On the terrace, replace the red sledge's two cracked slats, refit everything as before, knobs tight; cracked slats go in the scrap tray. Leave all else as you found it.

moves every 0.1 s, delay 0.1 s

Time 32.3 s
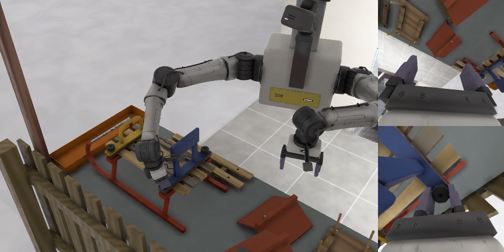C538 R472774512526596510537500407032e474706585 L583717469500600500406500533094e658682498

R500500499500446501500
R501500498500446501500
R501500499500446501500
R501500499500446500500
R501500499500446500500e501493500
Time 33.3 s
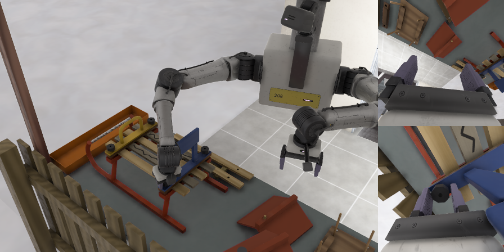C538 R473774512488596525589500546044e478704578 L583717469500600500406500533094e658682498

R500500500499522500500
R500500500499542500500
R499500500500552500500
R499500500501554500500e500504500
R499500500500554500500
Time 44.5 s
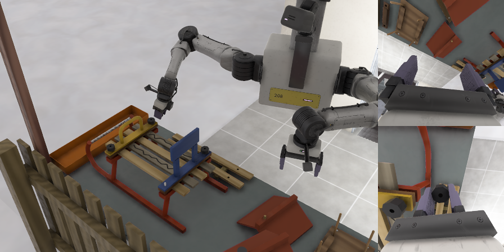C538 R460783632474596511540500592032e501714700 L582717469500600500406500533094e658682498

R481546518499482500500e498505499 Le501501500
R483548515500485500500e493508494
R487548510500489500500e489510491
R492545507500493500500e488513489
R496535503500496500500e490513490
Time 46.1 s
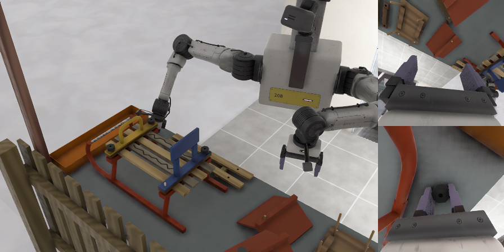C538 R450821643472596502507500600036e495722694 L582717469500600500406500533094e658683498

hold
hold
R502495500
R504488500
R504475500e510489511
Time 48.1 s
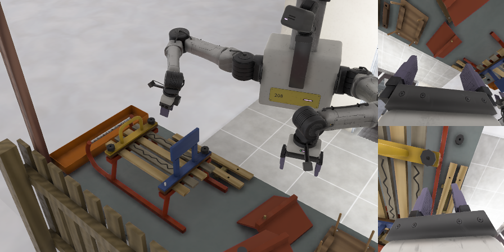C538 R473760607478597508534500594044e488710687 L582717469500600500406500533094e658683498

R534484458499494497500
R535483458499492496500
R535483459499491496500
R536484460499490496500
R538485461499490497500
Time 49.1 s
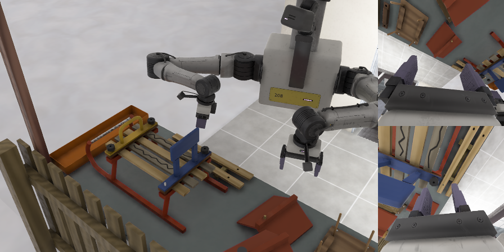C538 R511745565486599502515500599044e464711629 L582717469500600500406500533094e658682498

R519525486501502506500
R508537489501493507500
R499539491501487507500
R495532494500485505500
R495520496500489503500
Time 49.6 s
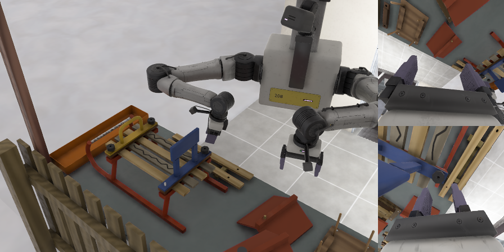C538 R518760559474597502507500600044e466715609 L583717469500600500406500533094e658683498

R497509498500494501500
hold
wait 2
R500501500
hold
R500500500
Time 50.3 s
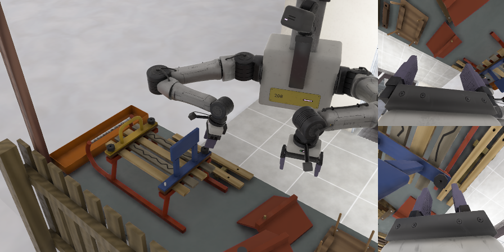C538 R516764558473596500499500600044e466718610 L582717469500600500406500533094e658683498

hold
hold
R499502500499503500500
R499504500499507501500
R497508500500513500500
R496512499500518500500
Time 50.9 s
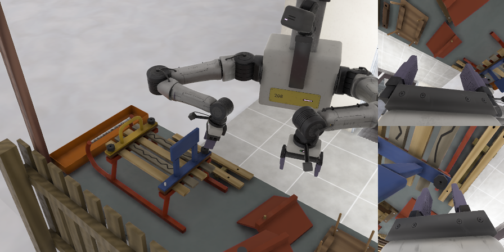C538 R516765558472596501506501600044e466718610 L582717469500600500406500533094e658683498

R495518499500519500500
R494521499500517500500
R495517500500511500500
R496511501500504500479
R498506501
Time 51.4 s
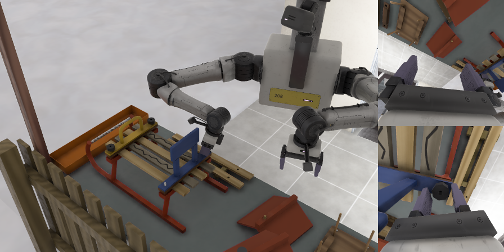C538 R513774558474596509533500595044e466722609 L583717469500600500406500533094e658683498

hold
hold
hold
hold
R500500500500497500500
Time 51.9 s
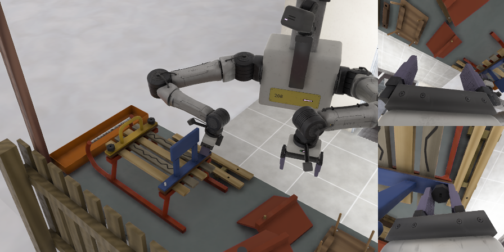C538 R513775558474596509532500595032e466723610 L582717469500600500406500533094e658683498

R500500500500478500500e499496505
R500500500500458500500
R500500501500448500500
R500500501500446500500
R500500501500445500500
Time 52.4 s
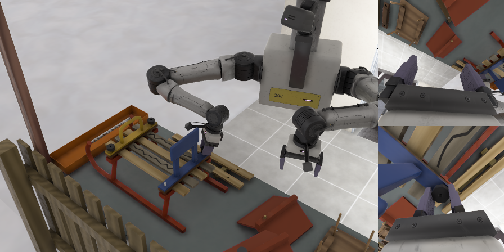C538 R513775558474596492474500596032e465721615 L582717469500600500406500533094e658683498

R500500501500445500500
R500500501500446500500
R499500501500446501500
R499500501500446501500
R499500501500446501500
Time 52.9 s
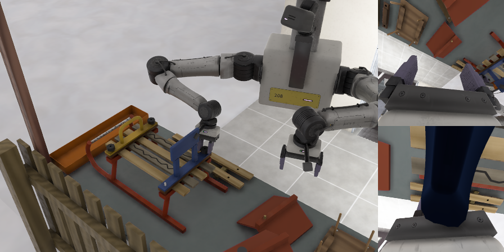C538 R513775558492596474405500530032e465719631 L582717469500600500406500533094e658683498

R499500501500447501500
R499500501500450501512
R499500500500467501500
R499500500500487501500
hold
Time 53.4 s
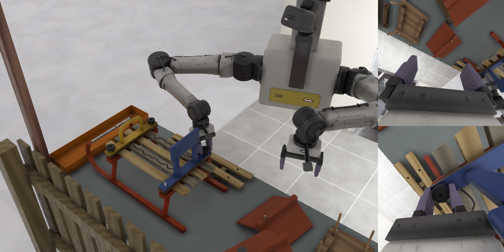C538 R513775558513596475411500455039e465717639 L583717469500600500406500533094e658683498

R500500500500502500500
R500500500500519500500
R500500501500539500500e498497494
R501500501500550500500
R501499499499553500500
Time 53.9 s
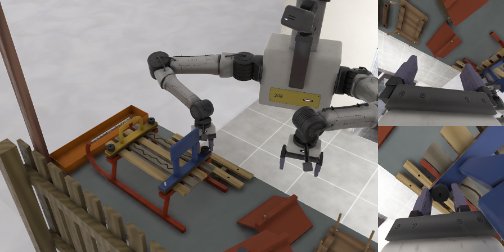C538 R513775559503596473401500489044e465717638 L582717469500600500406500533094e658683498

R501500499500554500500
R501500499500554500500
R501500499500555500500
R501500499499554500500
R500500499499554500500
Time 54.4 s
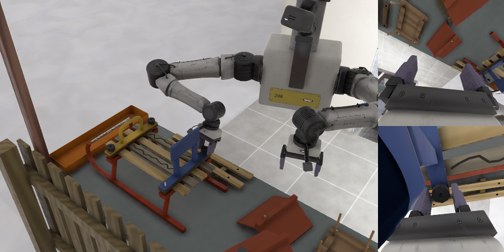C538 R513775558479596482435500576044e465719624 L582717469500600500406500533094e658683498

R500500500500554499500e504503472
R500500500500554499500
R500499499500553500500
R500500500500537500500
R500500500500516500500
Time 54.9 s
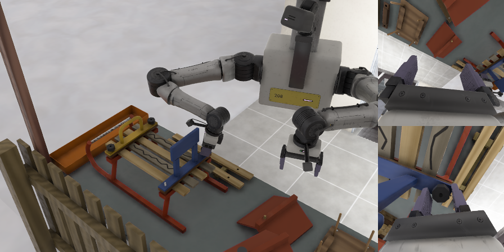C538 R513775558473596507524500597044e466722611 L582717469500600500406500533094e658683498

hold
hold
R500500499500499500479
hold
hold
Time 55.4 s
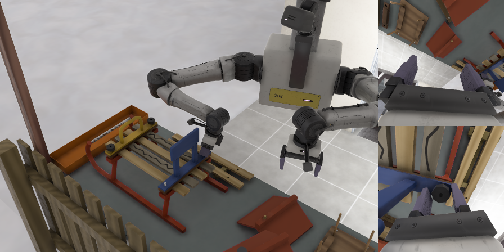C538 R513775558474596508530500595044e466722610 L582717469500600500406500533094e658683498

hold
hold
R500500500
R500500500500499500500
R500500500500483500500
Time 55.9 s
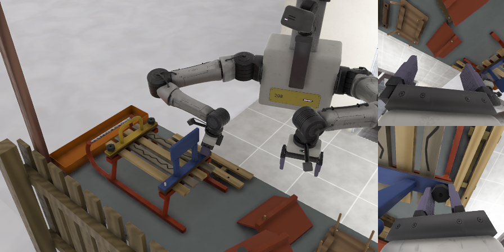C538 R513775558474596508530500595032e466722610 L582717469500600500406500533094e658683498

R500500501500462500500
R500500501500449500500e496492519
R500500501500446500500
R500500501500446500500
R499500501500446500500
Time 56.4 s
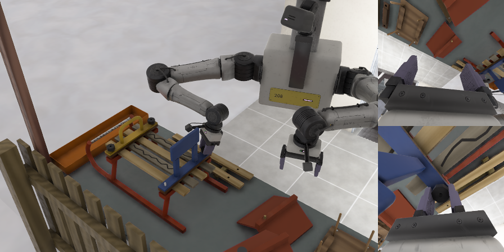C538 R513775558475596488457500590032e465720617 L582717469500600500406500533094e658683498

R499500501500446500500
R499500501500447500500
R499500501500446500500
R499500501500446500500
R499500501500447500500
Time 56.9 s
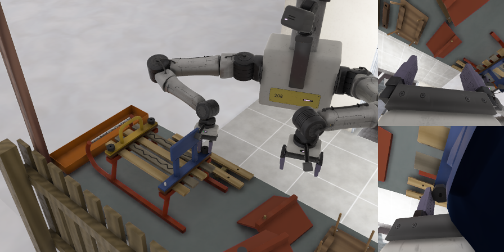C538 R513775558496596473401500514032e465718633 L582717469500600500406500533094e658683498

R499500500500449500512
R499500500500464500500
R499500500499484500500
hold
hold
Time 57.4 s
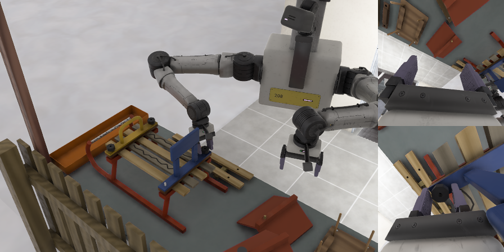C538 R512775558513596475411500454044e465717639 L582717469500600500406500533094e658683498

R501500501501515500500
R501500501501535500500
R501500500500548500500e498499488
R501500499499553500500
R500500499500554500500
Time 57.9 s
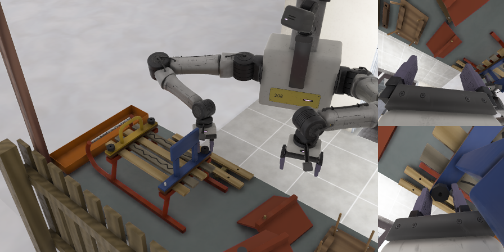C538 R513775558499596472400500504044e465717637 L583717469500600500406500533094e658683498

R501500500500554500500
R501500499500555500500
R501500499500555500500
R500500499500554500500e502503468
R500500499500554500500
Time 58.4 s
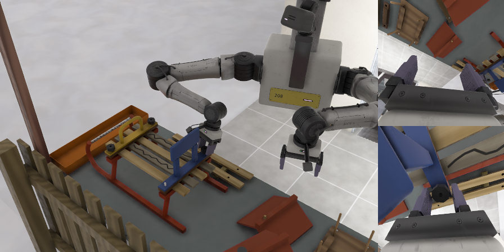C538 R513775558476596486448500585044e465720622 L583717469500600500406500533094e658683498

R500500499499554500500
R500500499499554500479
R500500500500541500500
R500500500500519500500
R500500501500505500500
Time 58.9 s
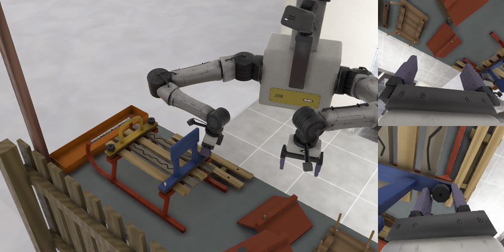C538 R513775558473596508529500596044e466722610 L583717469500600500406500533094e658683498

hold
R500500500
hold
R500500500500486500500
R500500500500465500500
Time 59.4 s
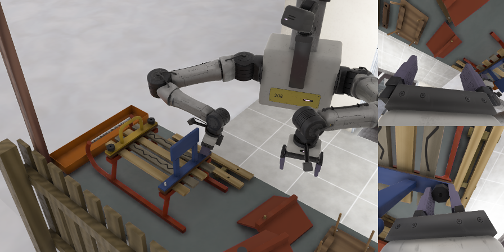C538 R513775558473596508529500596032e466722610 L582717469500600500406500533094e658683498

R500500500500451500500e496494518
R500500501500447500500
R500500501500446500500
R499500501500446500500
R499500501500446500500
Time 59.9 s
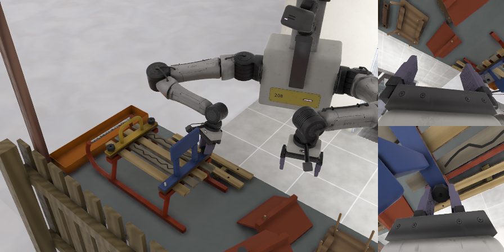C538 R513775558477596484443500582032e465720619 L582717469500600500406500533094e658683498

R499500501500446500500
R499500501500446500500
R499500501500446500500
R499500501500447500500
R499500500500448501500
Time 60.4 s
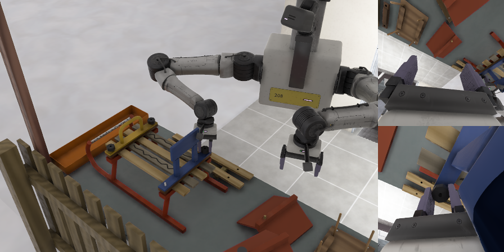C538 R513775558501596472400500499032e465717635 L582717469500600500406500533094e658683498

R499500500500460501500
R499500500500479501500
hold
hold
hold
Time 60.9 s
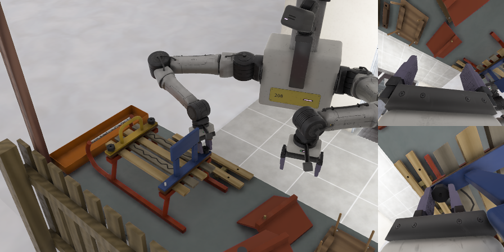C538 R513775558513596475411500454032e465717639 L583717469500600500406500533094e658683498

hold
hold
R498500501
hold
hold
hold
R498500501500500501512
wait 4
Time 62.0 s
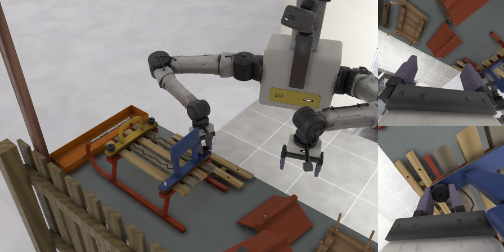C538 R512775558513596475411500454038e466717639 L583717469500600500406500533094e658683498

hold
R501500500500511500500
R501500500500531500500
R501500500500546500500e498500489
R501501500500553500500
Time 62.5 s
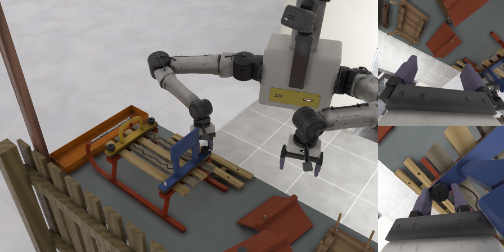C538 R512775559505596473402500481044e465717639 L582717469500600500406500533094e658683498

R501500499499554500500
R501500499499554499500
R501500499500554499500
R500500500500555500500e501503466
R500500499500554500500
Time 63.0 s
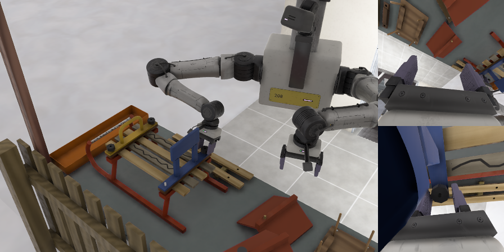C538 R513775558481596480429500571044e465719627 L582717469500600500406500533094e658683498

R500500499500554500500
R501500500500555500500
R500500499500554500500
R500500499500544500479
R500500500500524500500
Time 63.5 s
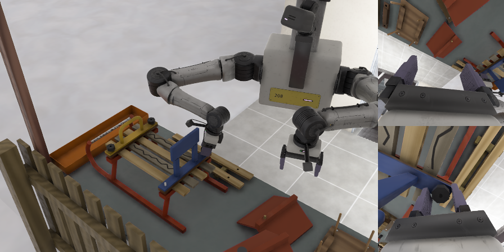C538 R513775558473596505518500598044e466722612 L583717469500600500406500533094e658683498

hold
hold
hold
hold
R500500500500490500500e499496502
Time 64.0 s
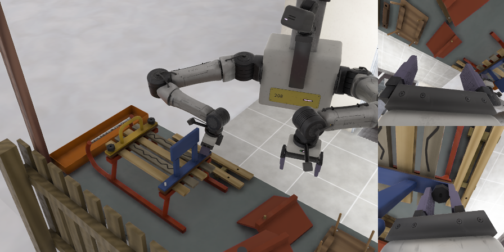C538 R513775558474596509531500595032e466722610 L582717469500600500406500533094e658683498

R500500501500470500500
R500500501500453500500
R500500501500447500500
R499500501500445500500
R499500501500446500500
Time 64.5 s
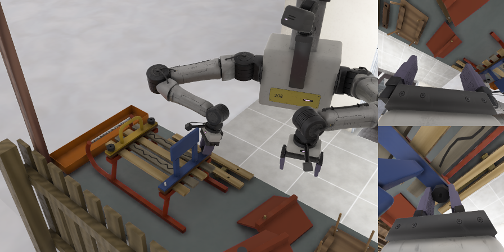C538 R513775558474596490465500594032e465721616 L582717469500600500406500533094e658683498

R499500502500446500500
R499500502500446500500
R499500502500445500500
R499500501500445500500
R498500501500446500500
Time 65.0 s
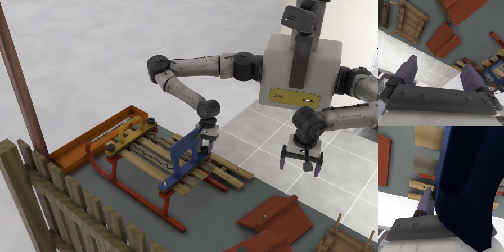C538 R513775558494596473403500522032e465718632 L583717469500600500406500533094e658683498

R498500501500448500500
R498500501500456500512
R498500501500475500500
hold
hold
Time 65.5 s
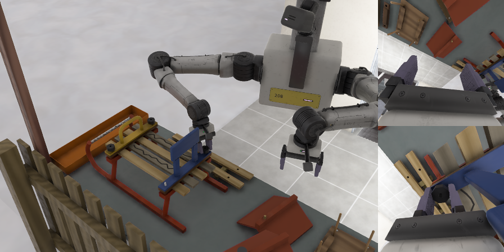C538 R513775558513596476411500454037e466717639 L583717469500600500406500533094e658683498

hold
hold
R500500499500508500500
R500500500500527500500e499498495
R501500500500544500500
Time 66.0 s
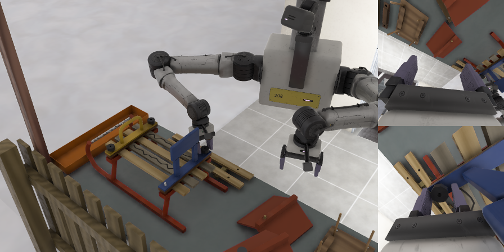C538 R512775558510596474407500462044e466717639 L582717469500600500406500533094e658683498

R501500500500551500500
R501500500500553500500
R501500499500554500500
R501500499500554500500e499505469
R501500499500554500500
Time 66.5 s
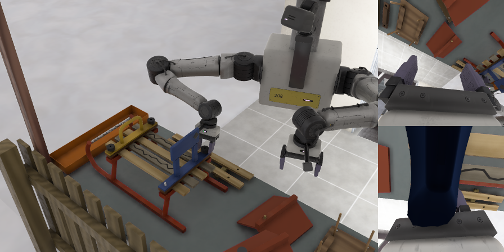C538 R513775558486596477415500552044e465718630 L582717469500600500406500533094e658683498

R500500499500554500500
R500500500500555500500e503503469
R500500500500554500500
R500500499499554500500
R501500499499548500500
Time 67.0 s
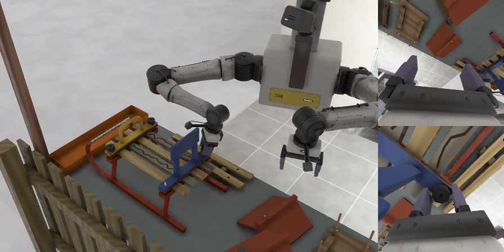C538 R513774558472596499496500600044e465720614 L582717469500600500406500533094e658683498

R501500500500528500500
hold
R499500500500501500500
R499500500
R500500500500500500479
hold
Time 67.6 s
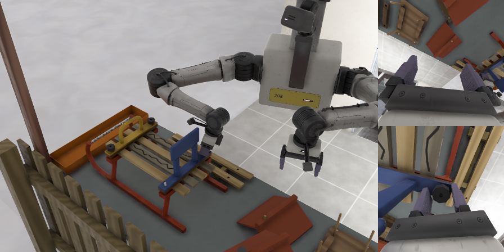C538 R513775558474596508531500595044e466722610 L582717469500600500406500533094e658683498

hold
hold
hold
hold
R499500500500494500500
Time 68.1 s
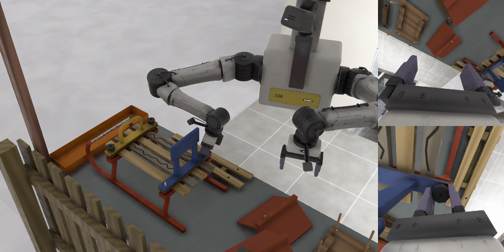C538 R513775558474596508531500595032e466722610 L582717469500600500406500533094e658683498

R499500500500474500500
R499500500500455500500
R499500500500447500500e496492521
R499500501500446500500
R499500501500446500500
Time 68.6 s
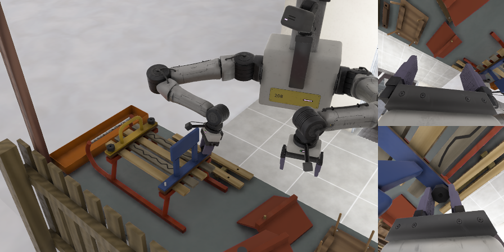C538 R513775558474596491468500595032e465720615 L583717469500600500406500533094e658683498

R499500501500446500500
R499500501500446500500
R499500501500445500500
R499500501500446500500
R498500501500446500500
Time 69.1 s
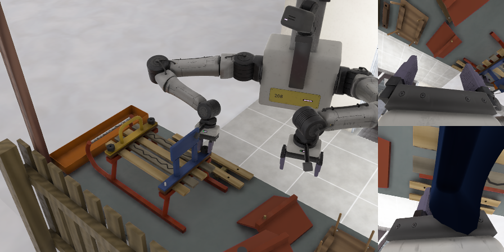C538 R513774558493596473403500526032e465718631 L582717469500600500406500533094e658683498

R498500501500447500500
R498500501500452500512
R498500500500471500500
hold
hold
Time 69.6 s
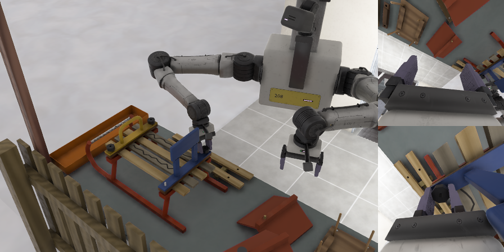C538 R513774558513596475411500454034e465717639 L583717469500600500406500533094e658683498

hold
hold
R501500500500505500500
R501500501500523500500
R501500501500541500500e499499492
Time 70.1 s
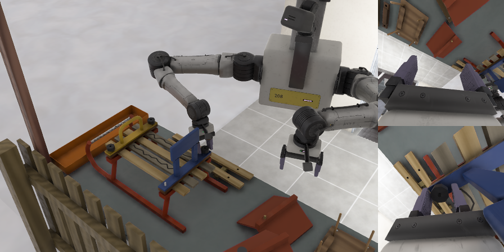C538 R512774558511596475408500460044e465717639 L582717469500600500406500533094e658683498

R501500500500550500500
R501499499500553500500
R501500499500555500500
R501500500500555500500
R500500500500554500500e501503467
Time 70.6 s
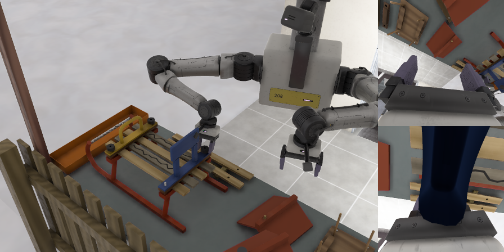C538 R513774558486596476413500549044e465718631 L582717469500600500406500533094e658683498

R500500499500554500500
R500500499499555500500
R501501499499554500500
R501500499500554500500
R500500499500551500479e503502481
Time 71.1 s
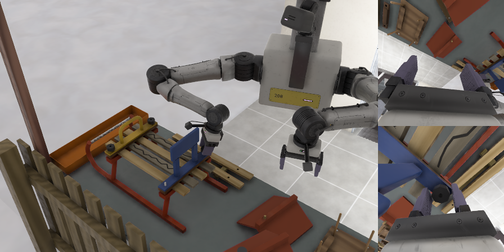C538 R513775558472596497492500600044e465721615 L583717469500600500406500533094e658683498

R500500500500532500500
R500500500500512500500
hold
hold
hold
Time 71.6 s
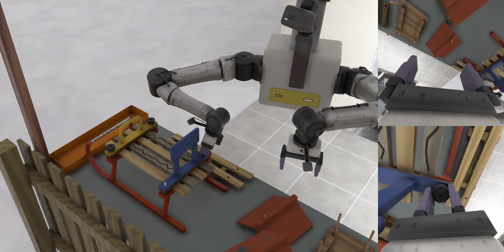C538 R513774558473596509531500595032e466721610 L582717469500600500406500533094e658683498

R500500500500497500500
R499500500500478500500
R500500500500458500500
R499500501500448500500
R499500501500446500500
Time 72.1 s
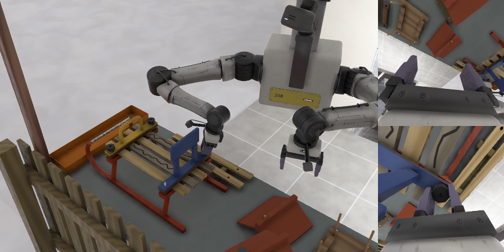C538 R513774558472596497491500600032e466721612 L583717469500600500406500533094e658683498

R499500501500446500500
R499500501500446500500
R499500501500446500500
R499500501500446500500
R499500501500446500500
